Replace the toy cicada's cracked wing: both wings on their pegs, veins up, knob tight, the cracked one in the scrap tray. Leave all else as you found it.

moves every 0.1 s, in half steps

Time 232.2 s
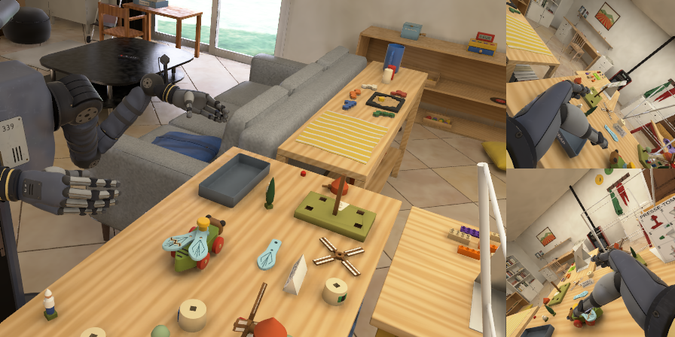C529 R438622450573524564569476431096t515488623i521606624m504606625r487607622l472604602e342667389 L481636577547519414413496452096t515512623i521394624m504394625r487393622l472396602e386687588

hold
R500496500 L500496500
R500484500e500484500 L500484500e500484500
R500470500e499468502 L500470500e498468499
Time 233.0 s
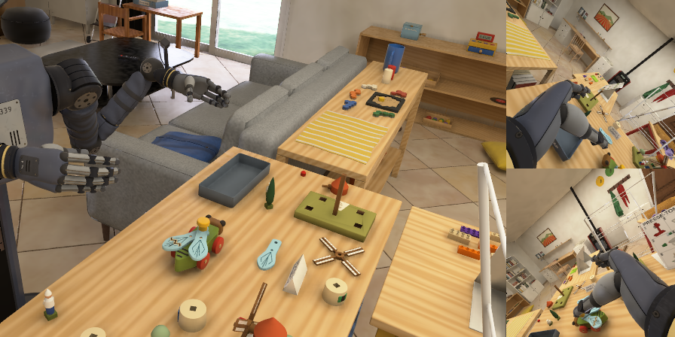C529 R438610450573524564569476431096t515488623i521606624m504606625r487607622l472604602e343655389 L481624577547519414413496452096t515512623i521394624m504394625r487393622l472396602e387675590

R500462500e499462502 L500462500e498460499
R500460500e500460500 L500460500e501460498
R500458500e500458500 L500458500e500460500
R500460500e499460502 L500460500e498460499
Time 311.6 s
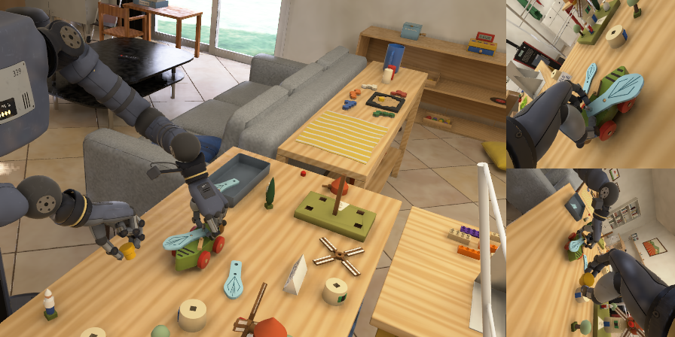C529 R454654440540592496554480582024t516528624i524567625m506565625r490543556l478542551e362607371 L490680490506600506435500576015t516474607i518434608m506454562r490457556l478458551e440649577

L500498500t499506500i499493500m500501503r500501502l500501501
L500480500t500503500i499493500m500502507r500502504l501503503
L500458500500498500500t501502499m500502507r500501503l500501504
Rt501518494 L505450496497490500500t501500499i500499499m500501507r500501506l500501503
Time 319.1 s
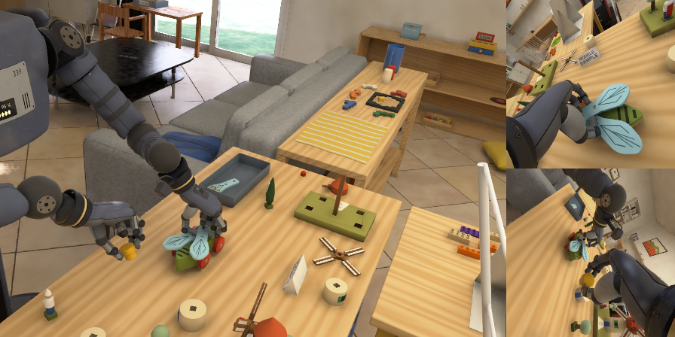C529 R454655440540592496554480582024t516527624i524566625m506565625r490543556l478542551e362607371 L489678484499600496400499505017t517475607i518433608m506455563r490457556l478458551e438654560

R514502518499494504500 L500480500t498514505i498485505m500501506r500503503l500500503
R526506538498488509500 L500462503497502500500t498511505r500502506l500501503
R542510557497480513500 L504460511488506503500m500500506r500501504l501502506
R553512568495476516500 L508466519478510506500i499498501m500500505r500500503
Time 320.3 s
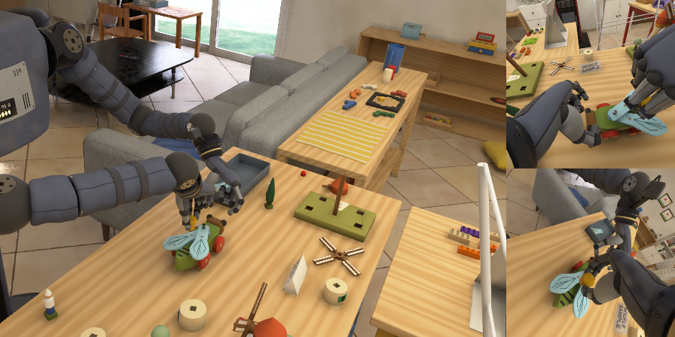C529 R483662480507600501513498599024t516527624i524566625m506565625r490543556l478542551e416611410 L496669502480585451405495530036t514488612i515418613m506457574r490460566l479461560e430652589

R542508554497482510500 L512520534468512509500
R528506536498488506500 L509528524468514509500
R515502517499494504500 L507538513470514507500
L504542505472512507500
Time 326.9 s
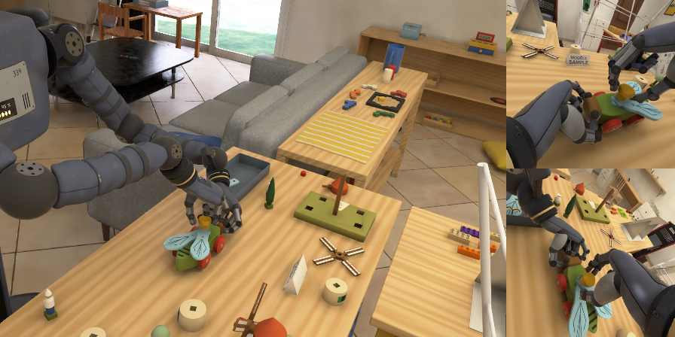C529 R489668489499600499592501538036t515521624i523572625m506572625r490541564l478540557e420608415 L495685501464560429411500545027t516481607i516424608m506455563r490457556l478458551e422659586

R503498500503424500500r500500502
R502498501503428500500l501500501 Lt500485495
R500498500501430498500r500500501
R500498500501428498500
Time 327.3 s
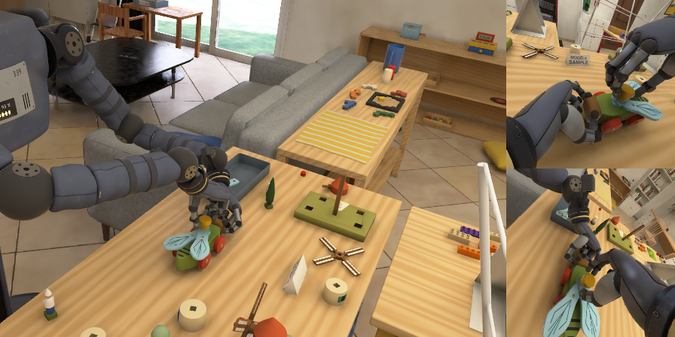C529 R489668489500600500559501581036t515521624i523572625m506572625r490540566l479540559e419609415 L495685501464560429411500545027t516481607i516424608m506455563r490457556l478458551e422659586

R502500501501422498500l500499501
R500500500500416500500
R499500502500430500500
R499498502501464498500
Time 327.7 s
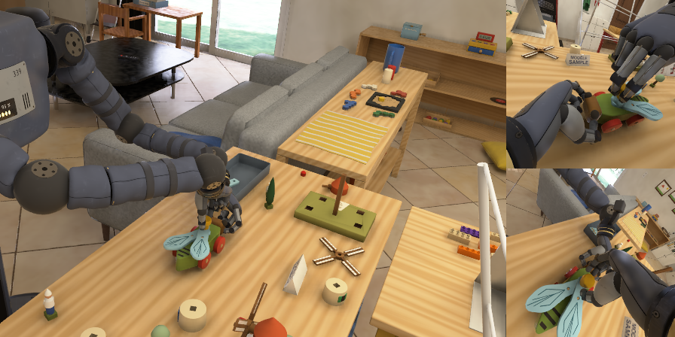C529 R490668489499600500507500600036t515521624i523572625m506572625r490540566l479539560e423613427 L495685501464560429411500545027t516481607i516424608m506455563r490457556l478458551e422659586

hold
R500500497
R500500500500500500500
hold
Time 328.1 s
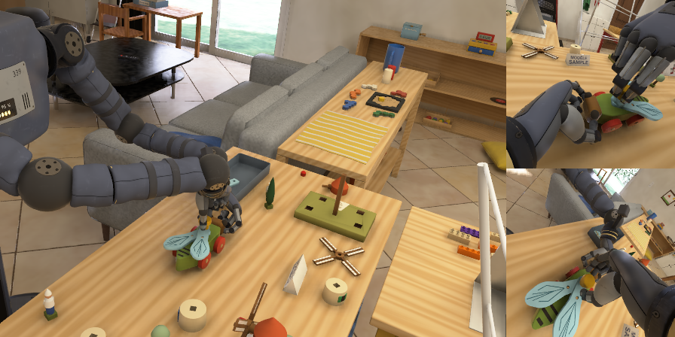C529 R490668489500600500503500600036t515521624i523572625m506572625r490540566l478539560e423613428 L495685501464560429411500545027t516481607i516424608m506455563r490457556l478458551e422659586

hold
R501500498t500505500i500496500m500496500
R501502498
Ri500496500m500496500
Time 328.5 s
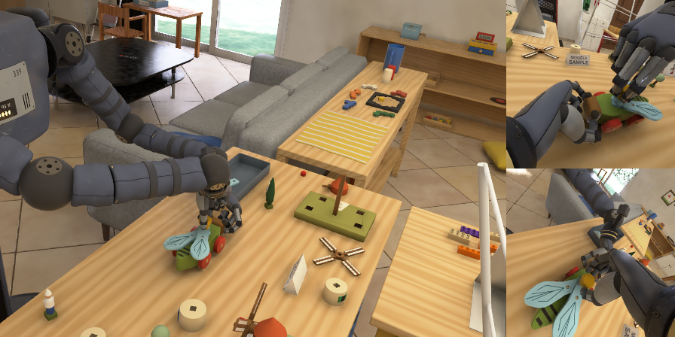C529 R490668489500600500503500600030t515524624i523570625m506569625r490540566l478539560e423613428 L495685501464560429411500545027t516481607i516424608m506455563r490457556l478458551e422659586

R502500501500502500500t500499500i500496500m500496500
Ri500496500m500496500
R500500500500504500500i500496500m500496500
R498500499500508500500i500496500m500495500
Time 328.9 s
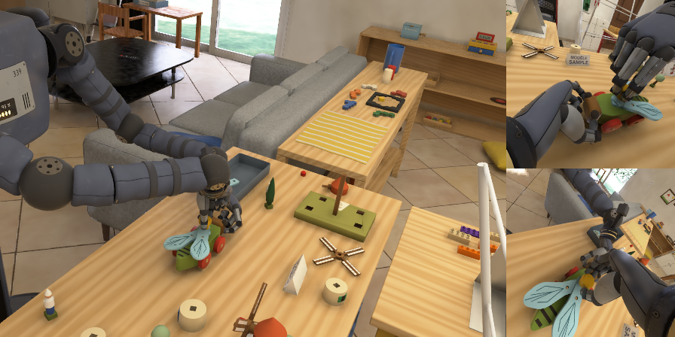C529 R490668489500600500505500600028t515523624i524566625m506565625r490540566l478539560e423613428 L495685501464560429411500545027t516481607i516424608m506455563r490457556l478458551e422659586

R498500499500516500500t500503500i500499500m500499500
R500500497499542502500t501511498i499496499m500496498r500500498l500501498e487492457
R500502497497568500500t501519496i499493498m500493497r500500497l501500497
R500500497498578499500t502520495i499491497m500491496l501501497
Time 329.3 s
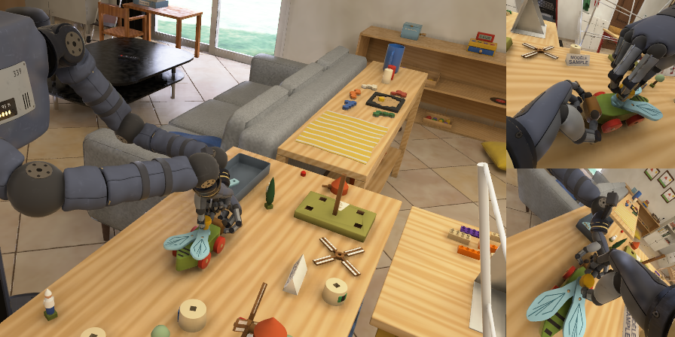C529 R490668489500600499534501594025t515525624i524565625m506565625r490540564l478539558e421612420 L495685501464560429411500545027t516481607i516424608m506455563r490457556l478458551e422659586

R498500499500578500500t502520495i499489497m499489496r500500497l501501497
R499500502502576501500r500500497e488500476
R499502502500576500500t503519495i498489497l500500498e486540495
R499502502500586500500r500500497l500500498e487562513
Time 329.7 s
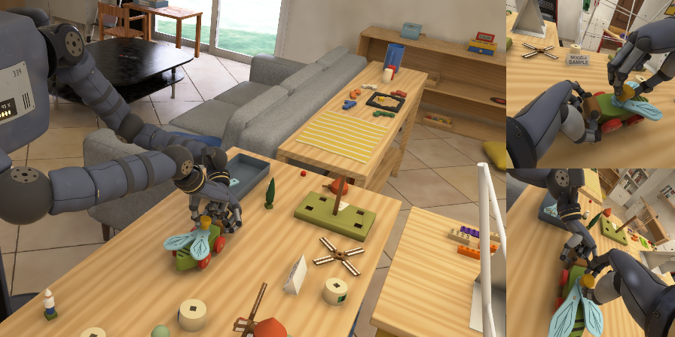C529 R490668489500600500579500561023t514526624i524564625m505564625r490540561l479540555e418612414 L495685501464560429411500545027t516481607i516424608m506455563r490457556l478458551e422659586

R500502500499596502500
R500502500499604502500r500501497l500501498
R499502502499610502500
R499502502499612502500e524514587
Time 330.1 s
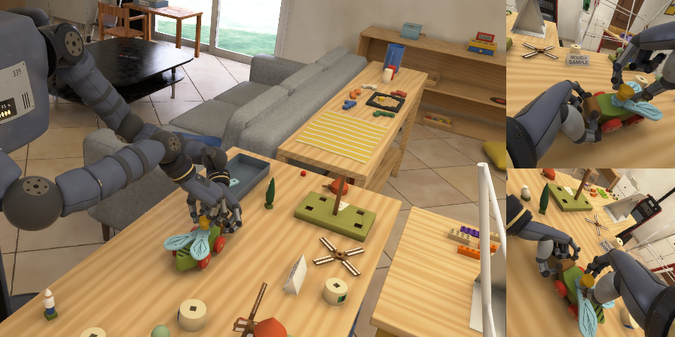C529 R490668489500600501600500490023t515526624i524564625m505564625r490541558l479541552e419620424 L495685501464560429411500545027t516481607i516424608m506455563r490457556l478458551e422659586

R499502502499612502500t504520494r499501498l500501498e533486596
R499502502496612502500e532468603
R498502503496604502500e527462603
R498500503499566502500m500491497r500502499
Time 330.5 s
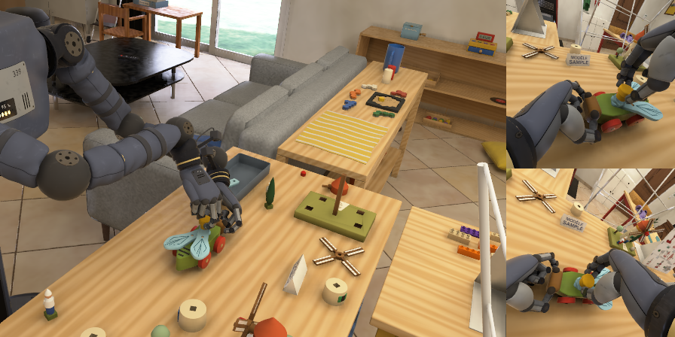C529 R490668489501600500562500421023t515525624i524564625m505563625r490542556l478542551e426615444 L495685502464560429411500545027t516481607i516424608m506455563r490457556l478458551e422659586

R497500500499524502500
hold
hold
hold
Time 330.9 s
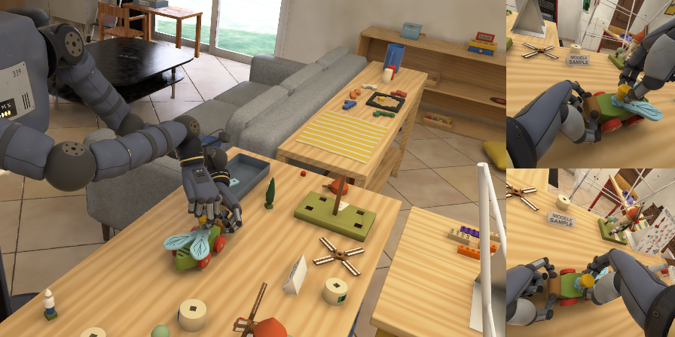C529 R490668489501600500553500415023t515526624i524564625m505563625r490543555l478542550e426615447 L495685501464560429411500545027t516481607i516424608m506455563r490457556l478458551e422659586

hold
hold
Rt502516496i498491497m500492497
R499502502502498501500t501506499i499497499m500497499
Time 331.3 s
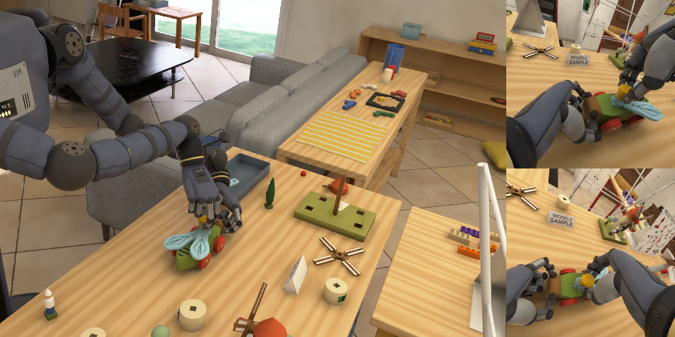C529 R490668489500600500553500415023t515526624i524565625m505564625r490543555l478542550e426615447 L495685501464560429411500545027t516481607i516424608m506455563r490457556l478458551e422659586

R499502502502490501500t500499500i500501500m500501500
R499500502500478500500t500498500i500502500m500502500
R500500500500444500500t500497500i500502500m500503500e497490442
R503500500501408498500t500496500i500503500m500504500
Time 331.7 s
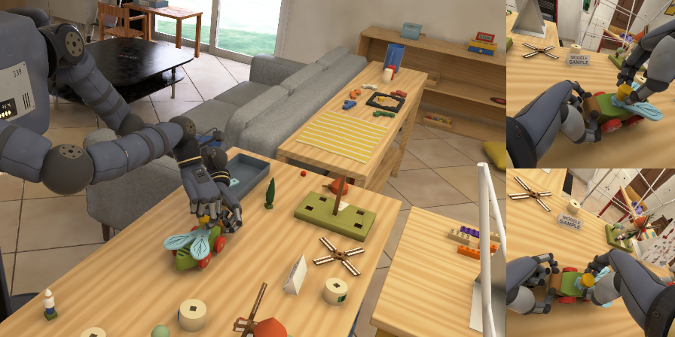C529 R490668489500600500570500429029t515524624i524568626m505567626r490543555l478542550e426614441 L496685502464560429411500545027t516481607i516424608m506455563r490457556l478458551e422659586

R500500497503394500500i500506500m500507500r500499502l500499501e484486399
R498500496502392501500t500498500i500505500m501505500r500498506l501498505
R498500499500390500500r500498504l500498504e476482416
R500500500501392498500r500499507l501499506e478476430
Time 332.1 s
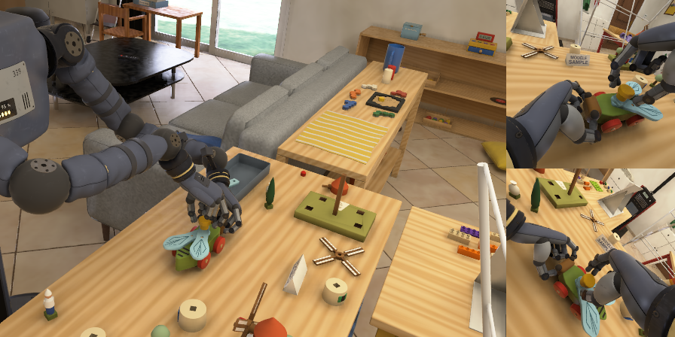C529 R490668489499600499600501492037t515521624i524573626m506573626r490542559l478540553e422610421 L495685501464560429411500545027t516481607i516424608m506455563r490457556l478458551e422659586

R500498500503406500500r500499505e487472455
R501498498503420500500r500499505l501499504
R503496500503426500500r500500502l500500502
R501498498503428500500r500500501
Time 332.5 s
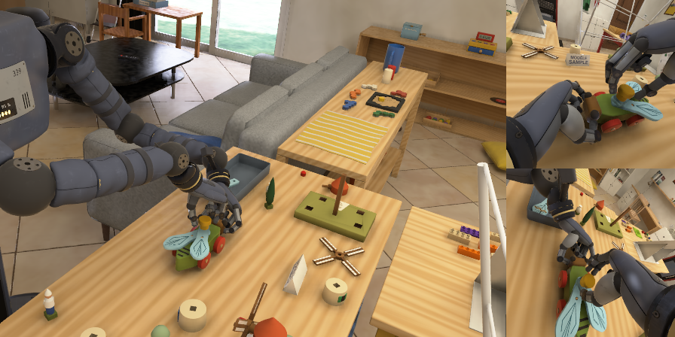C529 R490668489499600499579501562037t515521624i524573626m506573626r490540566l479539559e419607414 L495685501464560429411500545027t516481607i516424608m506455563r490457556l478458551e422659586

R501500498501428498500l500500501
R501500498500428500500
R500500500500424500500
R499500502501418498500
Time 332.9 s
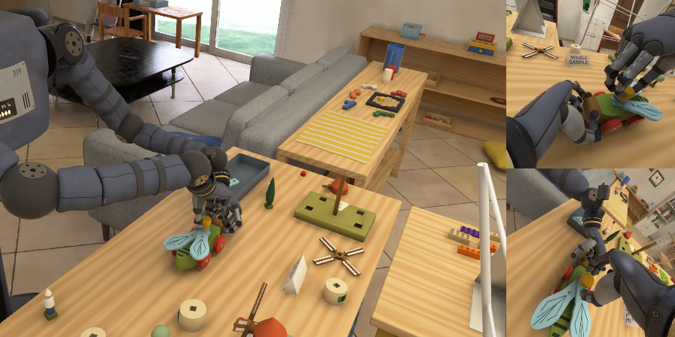C529 R490668489500600499536501593037t515521624i524573626m506573626r490540566l479539560e421612420 L495685501464560429411500545027t516481607i516424608m506455563r490457556l478458551e422659586

R499500502503428500500
R499498502503460500500
hold
hold
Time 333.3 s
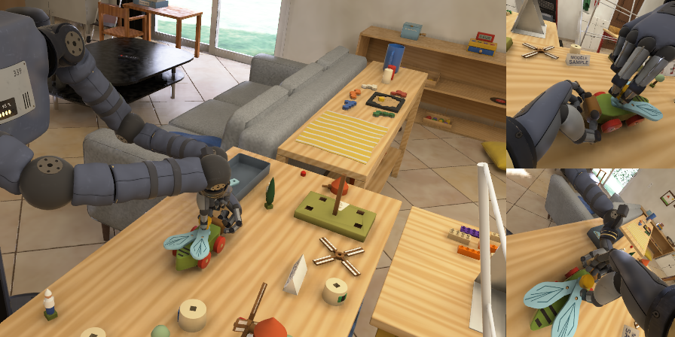C529 R490668489500600501503499600037t515521624i524573626m506573626r490540566l479539560e423613428 L495685501464560429411500545027t516481607i516424608m506455563r490457556l478458551e422659586

hold
hold
hold
R500502500t500505500i500494500m500494500
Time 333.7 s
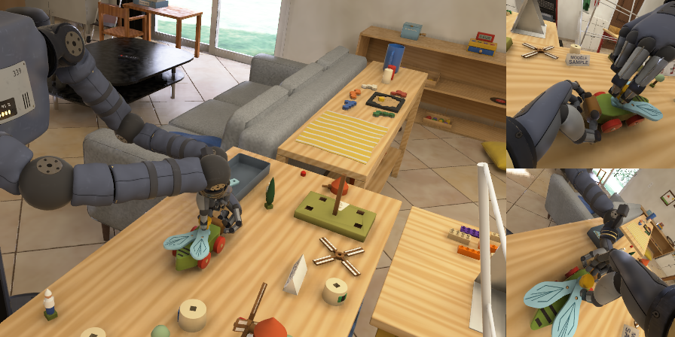C529 R490668489500600501503499600037t515521624i524573626m506573626r490540566l479539560e423613428 L495685501464560429411500545027t516481607i516424608m506455563r490457556l478458551e422659586

hold
Rt500505500i500494500m500494500
Rt500499500i500494500m500494500
R500500500500502500500t500499500i500494500m500494500
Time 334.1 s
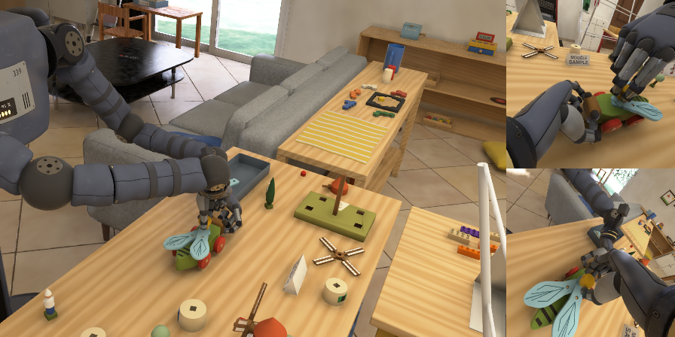C529 R490668489500600500503500600028t515524625i524567626m506567626r490540566l479539560e423613428 L495685501464560429411500545027t516481607i516424608m506455563r490457556l478458551e422659586

Rt500501499i500498499m500498499
R498500499500508500500t501511498i499497499m500497498r500500499l500500499
R500500497499518502500t501519496i499494498m500494497r500500497l501500497e494494478
R500500497497542500500t502522494i498491497m500491496
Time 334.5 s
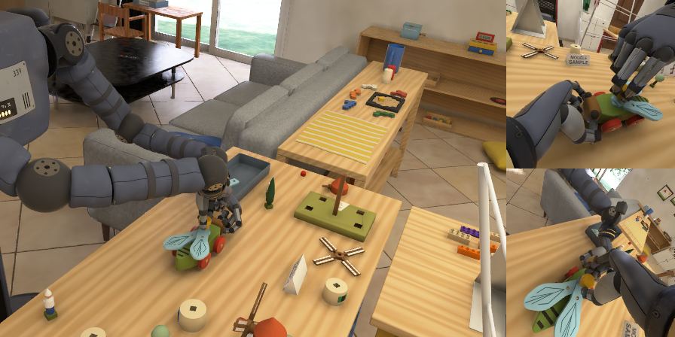C529 R490668489500600500510500599025t515525624i524565626m506565626r490540565l479539559e423613426 L495685501464560429411500545027t516481607i516424608m506455563r490457556l478458551e422659586

R500500500497566500500i498490497r500500497l501501497
R500500500500576500500i498489497m499489496r500500497l501500497
R498500499500574500500l500500498e490464460
R500500500500570500500r500500497l500500498e494470475
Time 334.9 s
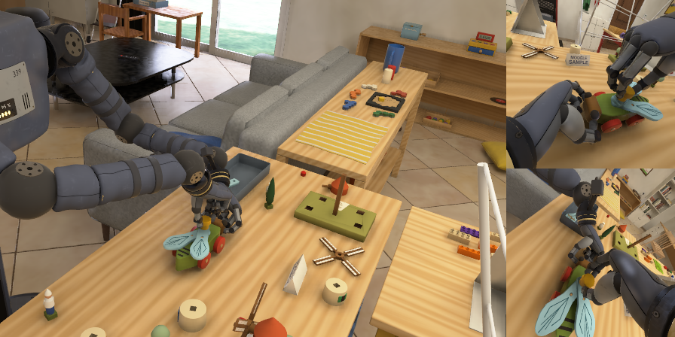C529 R490668489500600499558501581024t515526624i524565626m506565625r490540561l479539555e420608416 L495685501464560429411500545027t516481607i516424608m506455563r490457556l478458551e422659586

R500500500500570500500
R500502500500572500500r500501497l500501498
R500502500499576502500
R500500500499580502500
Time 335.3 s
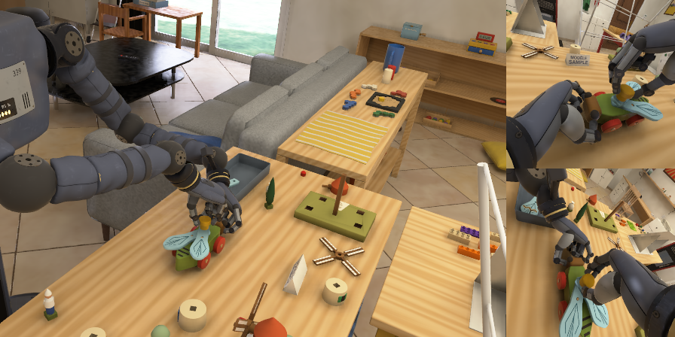C529 R490668489500600500591500541023t515526624i524565626m506564625r490541558l479540553e420605415 L495685501464560429411500545027t516481607i516424608m506455563r490457556l478458551e422659586

R500502500500594500500r500501498l500501498
R500502500500606500500
R499500502499610502500e526516585
R499502502499612502500t503520494r499501499
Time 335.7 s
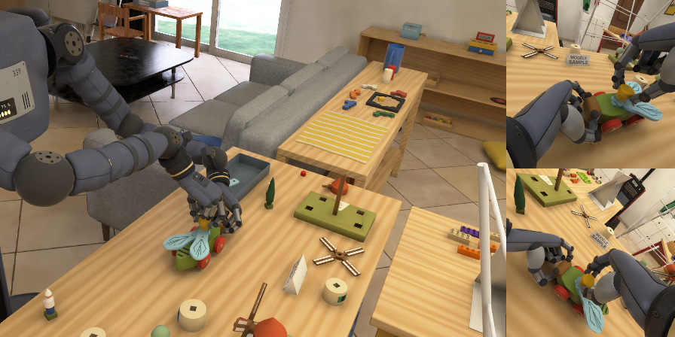C529 R490668489500600501598500478023t515526624i524565626m506564625r490542556l478541551e424609428 L495685501464560429411500545027t516481607i516424608m506455563r490457556l478458551e422659586

R499502502499612502500
R499500502498602503500e511508604
R497500500498562503500
hold
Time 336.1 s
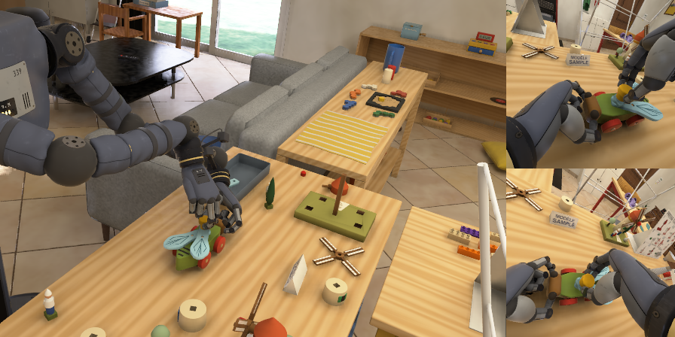C529 R490668489501600500554499416023t515526624i524564626m506564625r490542556l478541551e427611446 L496685502464560429411500545027t516481607i516423608m506455563r490457556l478458551e422659586

hold
hold
hold
hold
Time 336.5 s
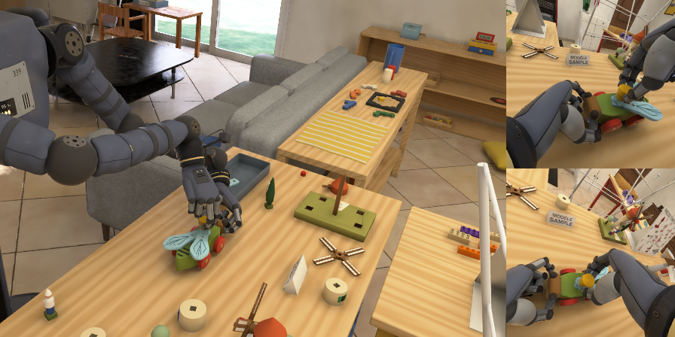C529 R490668489500600500553500415023t515526624i524565626m506564625r490542556l478541551e427611447 L495685501464560429411500545027t516481607i516424608m506455563r490457556l478458551e422659586

R499502504
hold
hold
Rt502519495m500491497r500501500
Rt501509498i499495498m500496498
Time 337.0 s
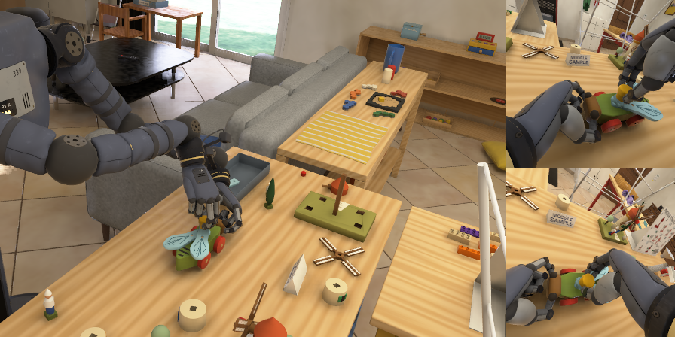C529 R490668489500600499553500415024t515526624i524565626m506564626r490543556l478541551e427611447 L495685501464560429411500545027t516481607i516423608m506455563r490457556l478458551e422659586

R499500502502498501500t500499500i500501500m500500499r500499500
R499500502502490501500t500498500i500502500m500501500r500499500
R499500502500476500500t500497500i500502500m500502500
R500500500501442498500t500496500i500503500m500503500
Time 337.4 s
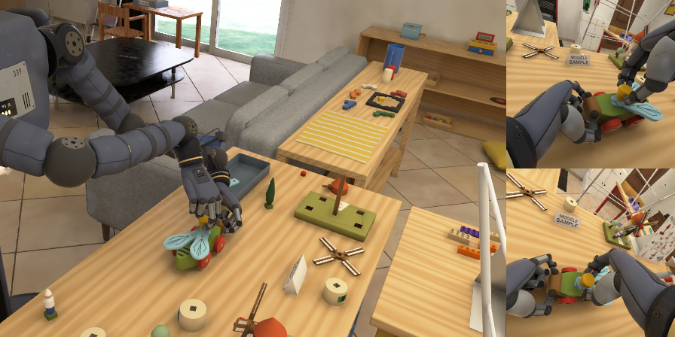C529 R490668489500600500560500420028t515524624i524568626m505567626r490542556l478541551e427611445 L495685501464560429411500545027t516481607i516423608m506455563r490457556l478458551e422659586

R500502500503410500500t500496500i500506500m500507500r500499502l500499501e485506408
R500500497501394498500t500498500m501506499r500499503l500499503
R500498497501392498500i500503500m501504500r500499507l501498506
R501498498500392500500m501501500
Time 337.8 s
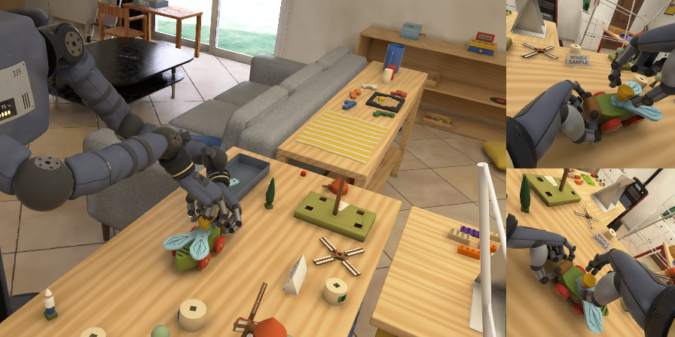C529 R490668489500600499600500492038t515521624i524573626m506574625r490540561l478539555e423611425 L495685501464560429411500545027t516481607i516423608m506455563r490457556l478458551e422659586

R500498500502392501500m500499500
R501498498503404500500i500499500r500500502l500500502e482484451
R501498498503418500500r500500502l500500502
R501498498503424500500r500500502
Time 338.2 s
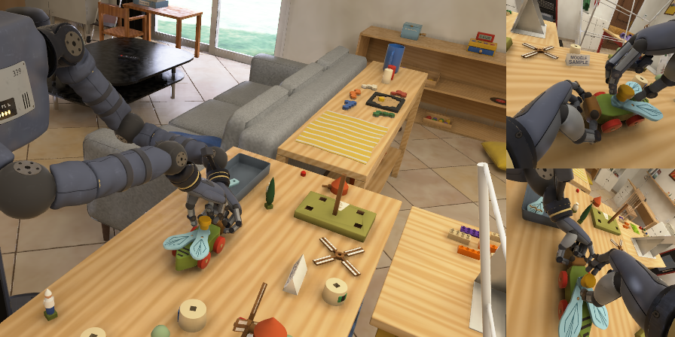C529 R489668489499600499586501551037t515521624i524573626m506573625r490540564l478539558e419608415 L495685501464560429411500545027t516481607i516423608m506455563r490457556l478458551e422659586

R503498500503428500500r500500502l500500502
R503498500503430500500
R500500500500428500500
R500500500501422498500l501500500
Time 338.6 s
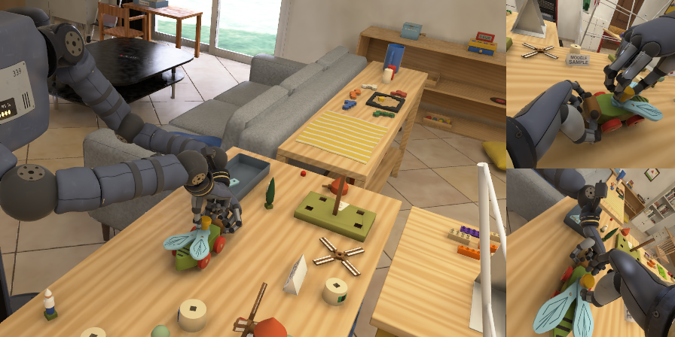C529 R490668489500600499541501591037t515521624i524572626m506573625r490540566l478539560e420611417 L495685501464560429411500545027t516481607i516423608m506455563r490457556l478458551e422659586

R500500500501418498500
R500500500501432498500
R499500502501464498500
R499500502500488500500
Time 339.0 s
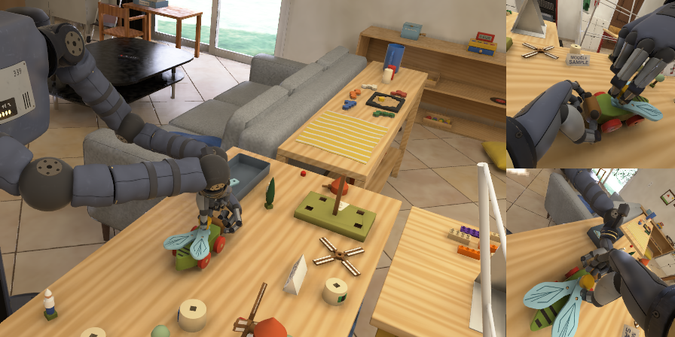C529 R490668490500600500503500600037t515521624i524572626m506573625r490540566l479539560e423614428 L495685501464560429411500545027t516481607i516423608m506455563r490457556l478458551e422659586

hold
hold
hold
hold
Rt500504500i500494499m500495500
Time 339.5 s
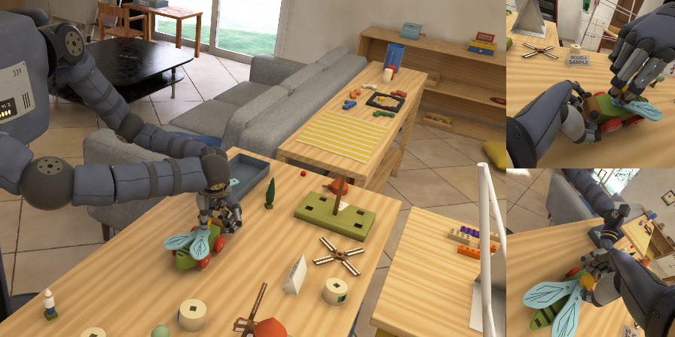C529 R490668490500600500503500600037t515521624i524572626m506573625r490540566l479539560e423613429 L495685501464560429411500545027t516481607i516423608m506455563r490457556l478458551e422659586

hold
R498500499500502500500t500504500i500494500m500495500
Rt500499500i500496500m500495500
Ri500496500m500495500
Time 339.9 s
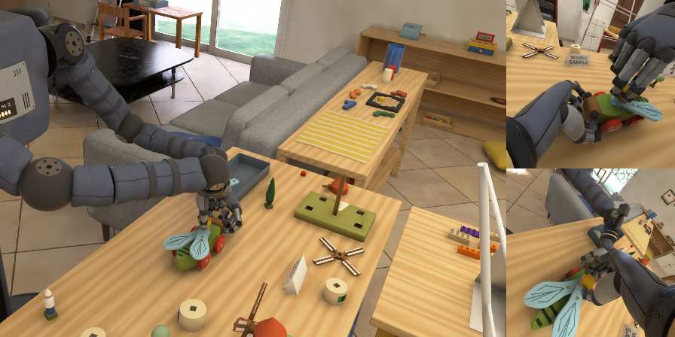C529 R490668489500600500503500600028t515523624i524565625m506566625r490540566l479539560e423614428 L495685501464560429411500545027t516481607i516423608m506455563r490457556l478458551e422659586

R500500500500502500500i500495500m500495500
R500500500500508500500t501504500i500499500m500499500
R501502498500518500500t501512498i499496499m500496498r500500498l500500498e496494479
R501502496499544502500t502519495i498493497m500493496r500500497
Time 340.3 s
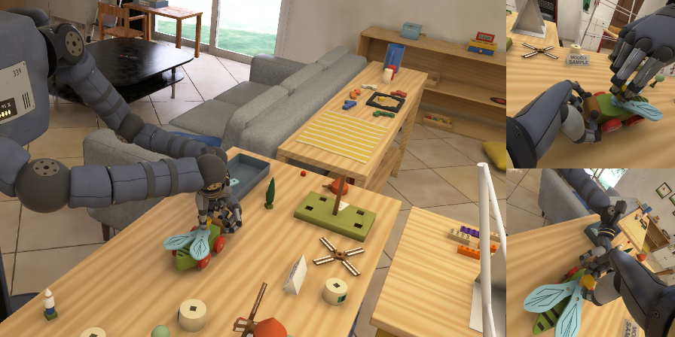C529 R490668489500600500514500599025t514524624i524564625m506564625r490540565l479539559e423613426 L495685501464560429411500545027t516481607i516423608m506455563r490457556l478458551e422659586

R500500497497568500500t502520495i498491497m500491496l501500497 Lt500486495i503516494
R498500499498578499500t502520495i498489496m499490496r500500497
R500500500500576500500t502519495r500500497l501501497
R499500502502574501500e489504479
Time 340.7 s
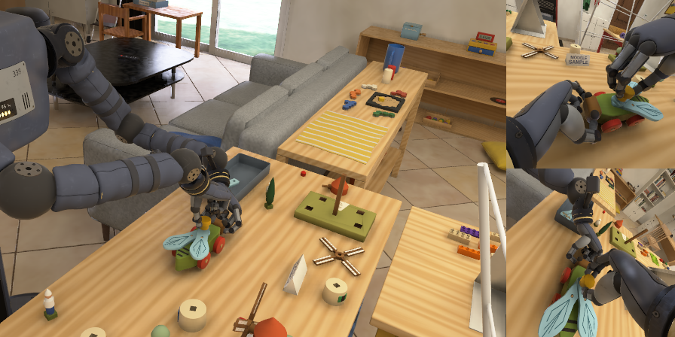C529 R490668489500600499564501576024t514525624i524564625m506564625r490540561l479539555e420609416 L495685501464560429411500545027t516481607i517423608m506455563r490457556l478458551e422659586

R499502502500578500500t503519495r500500497l500500498e485540493
R500502500500588500500l500500498e487562513
R498502499500596500500
R500500500499604502500i499489497r500501497l500501498
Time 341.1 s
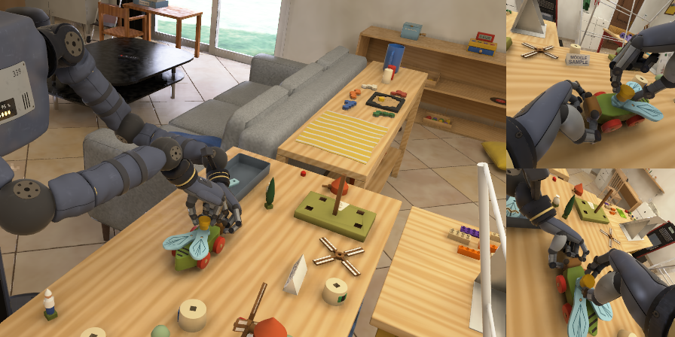C529 R490668489500600501598500520023t514525624i524564625m505564625r490540559l479540553e417618417 L495685501464560429411500545026t516481607i517423608m506455563r490457556l478458551e422659586

R499502502499608502500
R499502502499612502500e524512587
R498502503498612503500e534480597
R496502502498612503500r499501499l500501499e535462602
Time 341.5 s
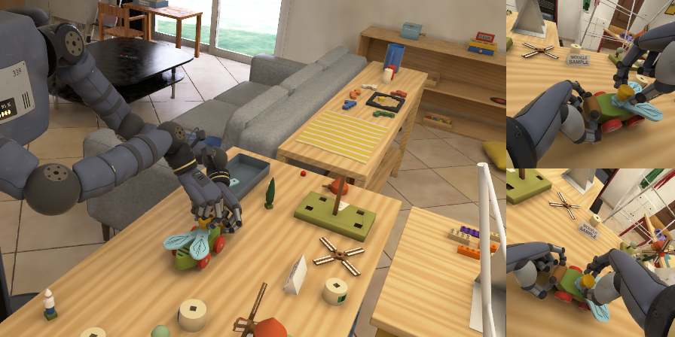C529 R490668489500600501587500451023t514525624i524563625m505564625r490541557l479540552e423619433 L495685501464560429411500545026t516481607i517423608m506455563r490457556l478458551e422659586

R496502502496604502500e527464603
R496500502496566502500
R496500502499524502500
hold
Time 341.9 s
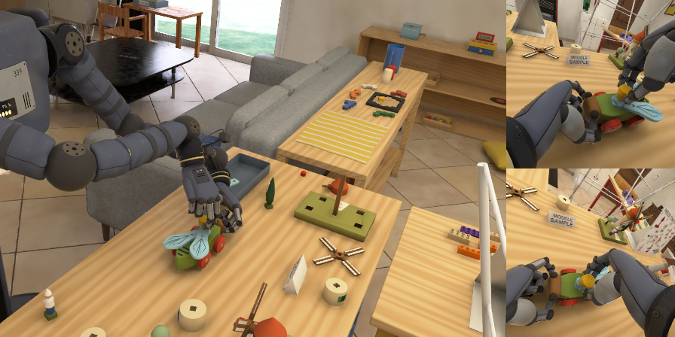C529 R490668489501600500553499415023t514525624i525563625m505564625r490542556l478541551e426615447 L496685502464560429411500545026t516481607i517423608m506455563r490457556l478458551e422659586

hold
hold
hold
hold
